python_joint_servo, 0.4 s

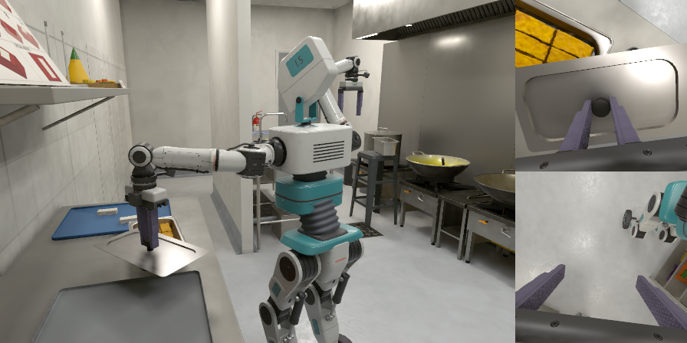R joints 153 -17 89 90 28 105 97, 233 -451 423, 0 0 -100, 0 100 0, 128. L joints 83 143 -80 81 -85 96 -131, -59 714 123, 0 0 -100, -94 -35 0, 31. Torso joints 351. Base. Camera -1007 977 555, 80 -55 -23, -56 -83 -1
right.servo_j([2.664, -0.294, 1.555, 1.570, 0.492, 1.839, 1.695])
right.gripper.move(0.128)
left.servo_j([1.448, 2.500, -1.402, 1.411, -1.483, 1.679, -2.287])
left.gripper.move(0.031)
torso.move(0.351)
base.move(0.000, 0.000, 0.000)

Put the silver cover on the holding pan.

right.servo_j([2.665, -0.293, 1.555, 1.571, 0.491, 1.838, 1.694])
left.servo_j([1.467, 2.511, -1.385, 1.551, -1.487, 1.695, -2.447])
left.gripper.move(0.021)
